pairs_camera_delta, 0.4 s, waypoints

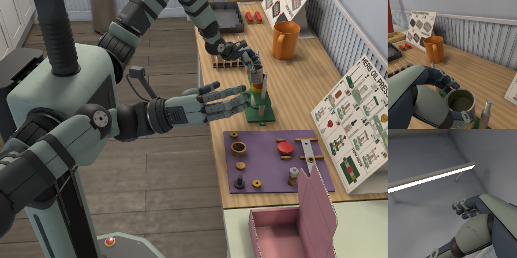R 60 -72 736, 87 -40 29, 40 21 -89, 81, tips 13 -10 103, 18 89 104, 3 90 105, -11 90 102. L 226 -227 1503, 66 68 30, -30 62 -73, 37, tips 13 -12 105, 20 -62 105, 4 -61 105, -8 -36 47. Base. Camera 1032, -1 -76 -65

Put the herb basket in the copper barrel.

R: position x=+1 y=+0 z=+0 | L: position x=+24 y=-27 z=+35 rotation rx=+0.0 ry=-4.7 rz=-3.8 grip=-15 thumb thumb_x=+2 thumb_y=-24 thumb_z=-5 index index_x=-1 index_y=+11 index_z=-2 middle middle_x=+0 middle_y=+11 middle_z=-3 ring ring_x=+0 ring_y=+0 ring_z=+0 | base forward=+0 left=+0 turn_left=+0.0
